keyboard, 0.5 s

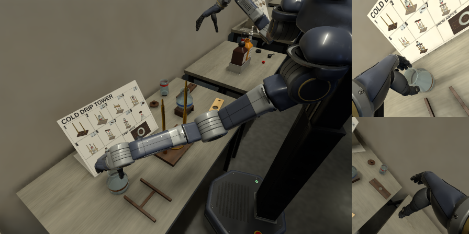R 188 399 1245, 0 100 0, -96 0 27, 96, tips 15 -12 123, 21 106 124, 4 106 125, -13 107 122, -28 104 102. L -251 705 463, 0 100 -1, 81 0 -58, 63, tips 16 -8 125, 21 -86 125, 4 -87 126, -12 -93 122, -27 -90 109. Base. Camera 794, 0 66 75, 100 0 0

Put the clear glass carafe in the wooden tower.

L> x30 thumb 2 -12 -1 index 0 8 0 middle 0 12 -1
